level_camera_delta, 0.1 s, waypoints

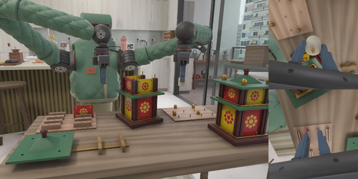R -144 158 877, 0 100 0, 31 -1 -95, 20. L 223 142 866, 0 100 -1, -26 -1 -96, 35. Camera 1115, 0 22 98, 100 -1 0

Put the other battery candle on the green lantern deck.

R471515504500503500500 L476479503501511500465
